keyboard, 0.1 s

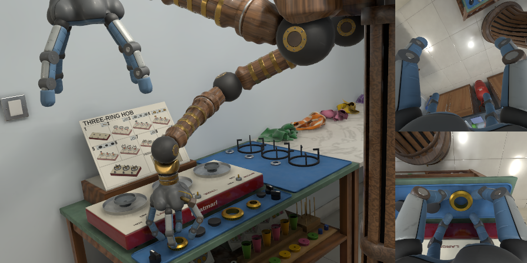R -127 617 1115, 1 100 0, -99 1 11, 73, tips 0 -47 179, 46 0 178, 0 46 179, -46 0 178. L -191 81 717, 0 100 0, 51 0 86, 195, tips 0 110 179, 110 0 179, 0 -110 179, -110 0 179. Base. Camera 661, -2 25 97, 100 10 0

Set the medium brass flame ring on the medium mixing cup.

R> f7 x3 thumb 0 3 0 index -2 0 0 middle 0 -3 0 ring 2 0 0
